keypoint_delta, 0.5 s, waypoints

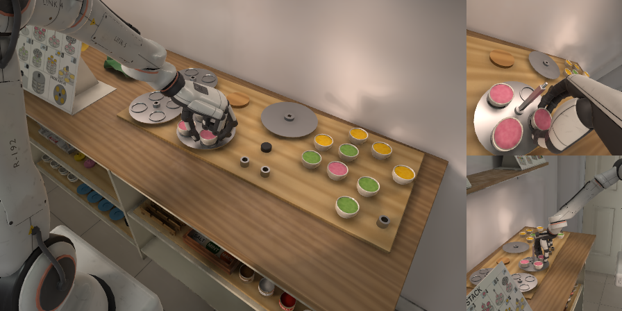R -65 607 703, 0 100 0, 98 -1 20, 46, tips 22 32 177, 34 99 178, 9 100 178, -15 61 79, -31 60 72. Base. Camera 1514, 1 70 71, 100 -1 0

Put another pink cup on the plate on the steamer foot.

R500503500496499500505499502t500499500i500501500m500501500r500500500l501500501 B500500500
